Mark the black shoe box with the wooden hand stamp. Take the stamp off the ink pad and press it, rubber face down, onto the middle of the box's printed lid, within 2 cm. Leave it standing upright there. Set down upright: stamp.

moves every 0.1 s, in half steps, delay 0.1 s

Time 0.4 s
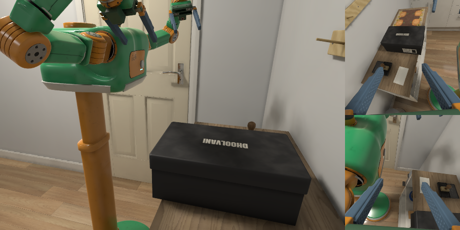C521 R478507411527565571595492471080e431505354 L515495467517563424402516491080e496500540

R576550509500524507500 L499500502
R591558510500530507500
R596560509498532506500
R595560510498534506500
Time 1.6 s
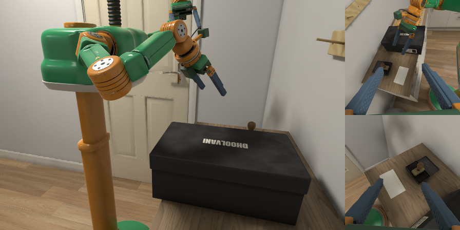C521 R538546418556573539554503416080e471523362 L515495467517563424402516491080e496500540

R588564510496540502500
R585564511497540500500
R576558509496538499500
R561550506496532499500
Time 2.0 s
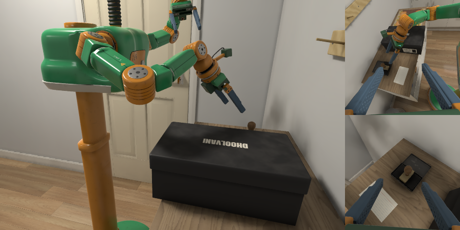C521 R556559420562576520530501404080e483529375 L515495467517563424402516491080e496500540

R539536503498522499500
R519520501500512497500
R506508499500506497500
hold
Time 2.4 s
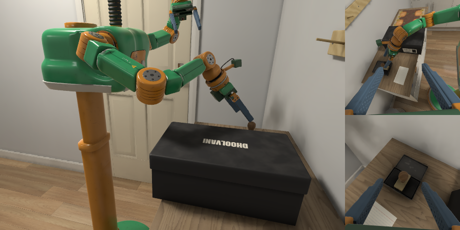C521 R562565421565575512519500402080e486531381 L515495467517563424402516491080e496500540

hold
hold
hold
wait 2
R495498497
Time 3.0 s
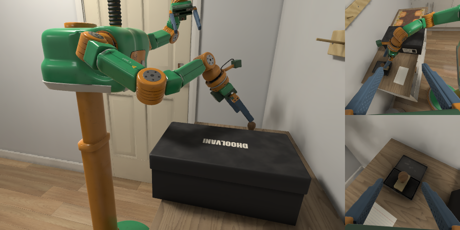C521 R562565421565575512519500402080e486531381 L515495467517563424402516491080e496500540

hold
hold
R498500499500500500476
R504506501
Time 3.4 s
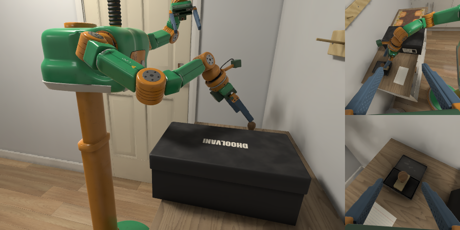C521 R562565421565575512519500402072e486531381 L515495467517563424402516491080e496500540

R512516501
R525532503
R537546506
R540550509
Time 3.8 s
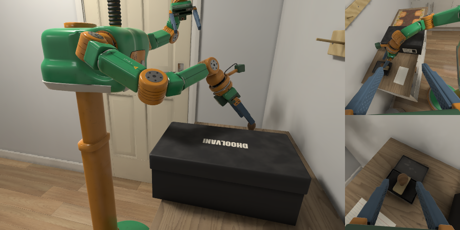C521 R568571422565575512519500402056e488532385 L515495467517563424402516491080e496500540

R536544508
R522530503
R510516500
R501506498
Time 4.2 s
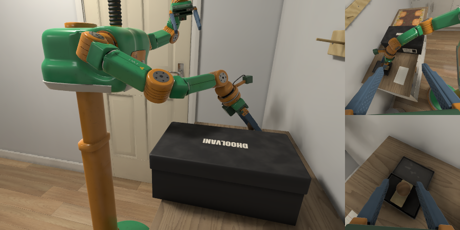C521 R574578423565575512519500402056e490533391 L515495467517563424402516491080e496500540

hold
hold
R497500500500500500460
R497500500500500500460
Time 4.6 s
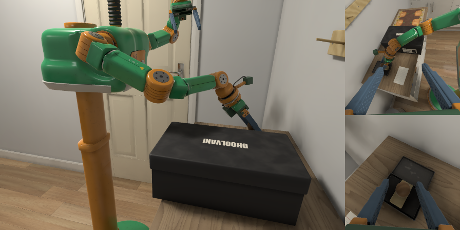C521 R574578423565575512519500402051e490533392 L515495467517563424402516491080e496500540

R498498499500500500460
R497498498500500500471
hold
hold
hold
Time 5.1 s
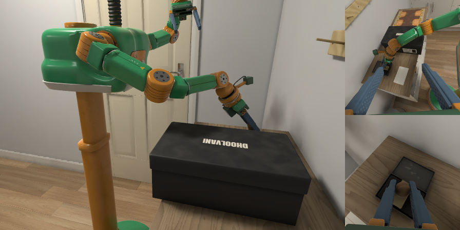C521 R574578423565575512519500402026e490533392 L515495467517563424402516491080e496500540

hold
R497490498
R497478498
R493450493500504500500
R490422483501510498500
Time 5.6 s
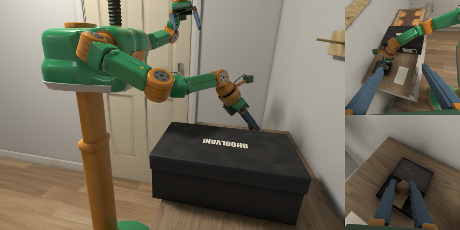C521 R574575423565575512519500402026e490531390 L515495467517563424402516491080e496500540

R480406466501518498500
R470404452500524500500
R460412438500528500500
R452422425500528500500
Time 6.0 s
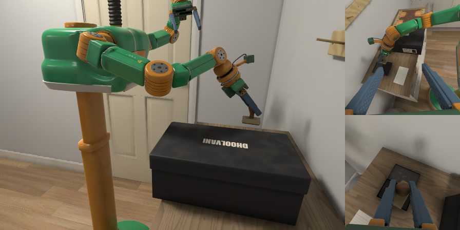C521 R570556415566575503505500400026e490524383 L515495467517563424402516491080e496500540

R448436415500528500500
R442448408499528502500
R439462406499530502500
R437472402499530502500
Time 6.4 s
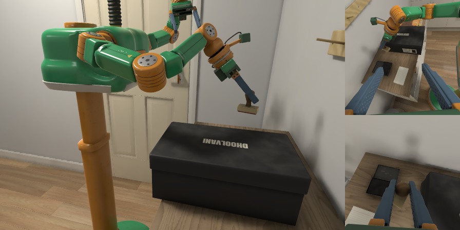C521 R558543398566575490485500401026e483520372 L515495467517563424402516492080e496500540

R435484398499528502500
R433494397499528502500
R433508400499530502500
R436522406500528503500
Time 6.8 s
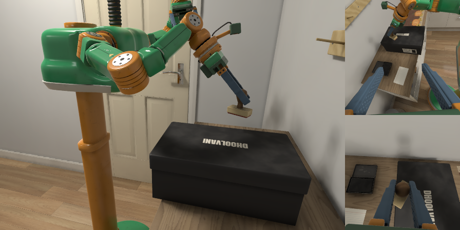C521 R545540377563575477466500406026e471520361 L515495467517563424402516492080e496500540

R449536426499520502500
R463542448499510502500
R478534472
R490520490
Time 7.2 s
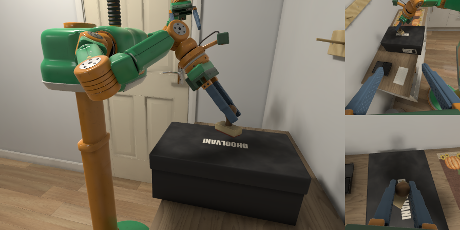C521 R536548363559575470455500411026e459522356 L515495467517563424402516492080e496500540

R497510500
R499502502
hold
hold
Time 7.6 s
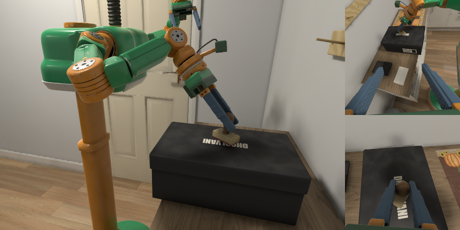C521 R536550363559575470455500411026e459522356 L515495467517563424402516491080e496500540

hold
R497504500
R497508500
R497510500
R497512500
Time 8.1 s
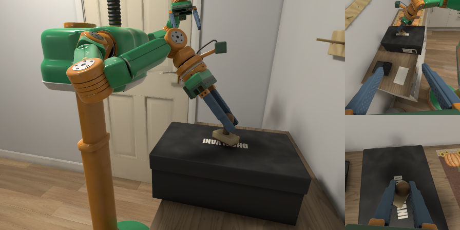C521 R535551363559575470455500411026e459522356 L515495467517563424402516491080e496500540

R497512500
R497510500
R497500500
hold
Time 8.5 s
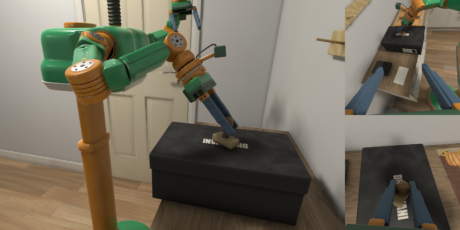C521 R535552362559575470455500411026e458523356 L515495467517563424402516491080e496500540

hold
hold
hold
hold
R500504500
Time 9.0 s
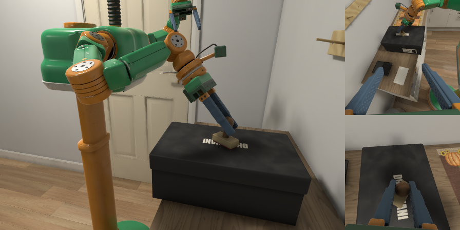C521 R535552363559575470455500411026e458523356 L515495467517563424402516491080e496500540

R500508500
hold
hold
hold
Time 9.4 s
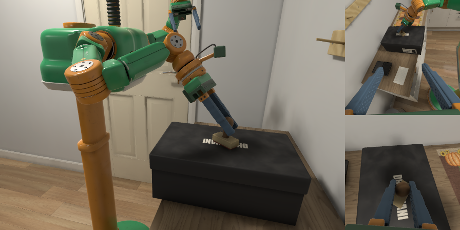C521 R535552362559575470455500411026e458523356 L515495467517563424402516491080e496500540

hold
R500504500500500500514
R497502500500500500524
hold
R497498500
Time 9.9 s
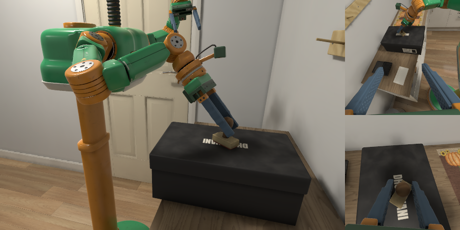C521 R536553362559575470455500411050e458523356 L515495467517563424402516491080e496500540

hold
R496496502500500500530
R492492504
R488486506
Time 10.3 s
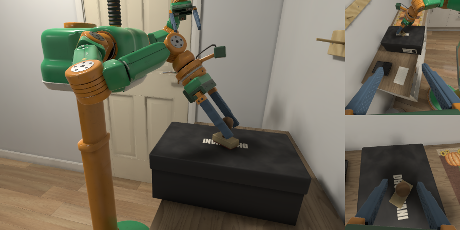C521 R535552363559575470455500411079e458523356 L515495467517563424402516491080e496500540

R475468512
R463450518
R459438520
R459434520
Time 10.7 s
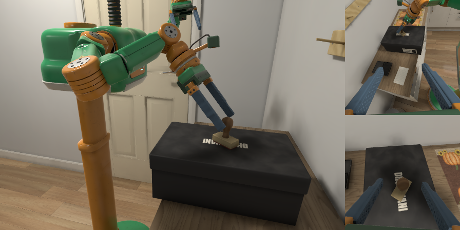C521 R530544365559575470455500411080e457519355 L515495467517563424402516492080e496500540

R463434518
R470440515e510462500
R480460511e506466499
R489478505e503480500
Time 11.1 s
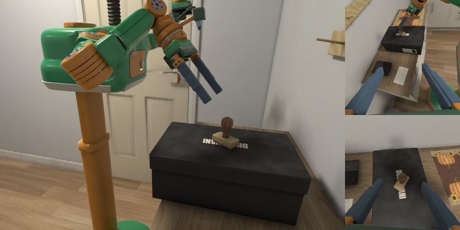C521 R523531369559575470455500411080e458512355 L515495467517563424402516491080e496500540

hold
hold
hold
hold
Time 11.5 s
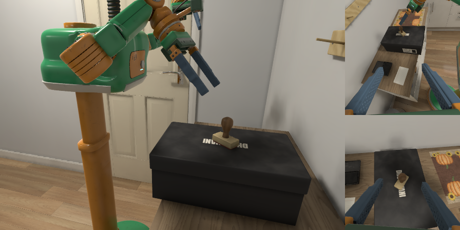C521 R522529369559575470455500411080e459512355 L515495467517563424402516491080e496500540

hold
R498498503
hold
hold
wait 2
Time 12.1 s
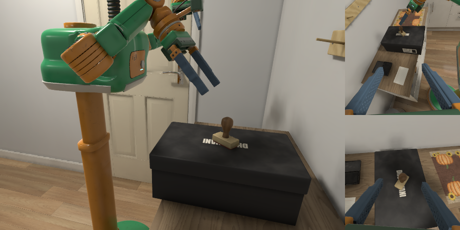C521 R522529370559575470455500411080e459511355 L515495467517563424402516491080e496500540

hold
R497500500
hold
hold
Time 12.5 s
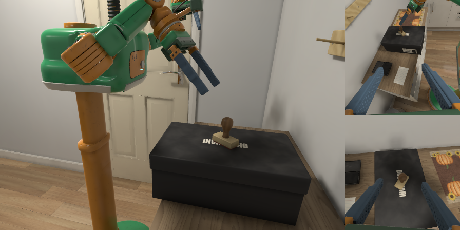C521 R522529370559575470455500411080e459511355 L515495467517563424402516491080e496500540

hold
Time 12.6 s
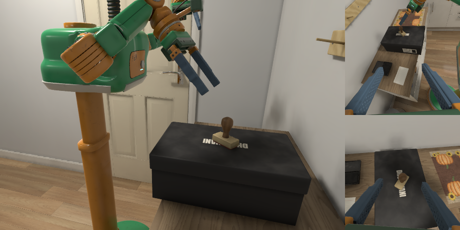C521 R522529370559575470455500411080e459511355 L515495467517563424402516491080e496500540

R497500500
done
